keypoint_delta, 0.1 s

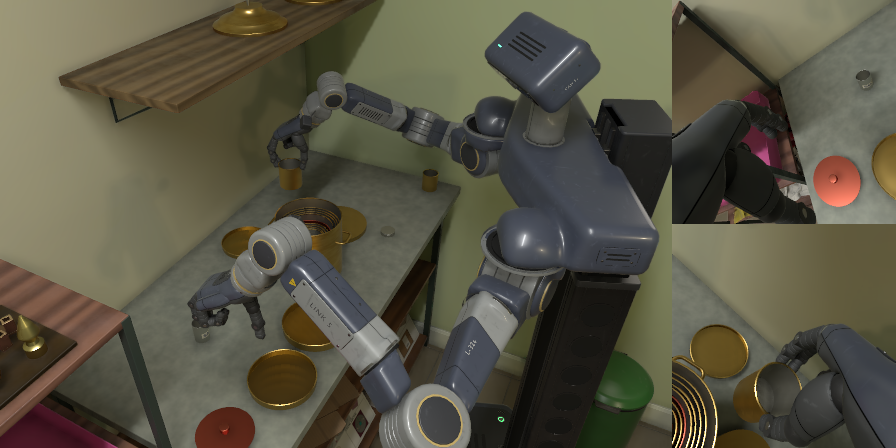R -130 718 1275, 0 100 2, -95 -1 32, 54, tips 15 12 124, 24 81 126, 6 82 125, -10 43 56, -22 42 51. L -183 681 665, 0 100 0, 93 0 -36, 87, tips 15 4 125, 24 -98 126, 6 -98 125, -10 -40 66, -21 -39 60. Base. Camera 970, -1 58 81, 100 1 0

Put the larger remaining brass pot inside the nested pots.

R521497448488500508514501489t502526495i498487498m500486497r500500500l501499500 L500500500504501498496501502t500501500i500500500m500500500r500500499l500500500 B500500500
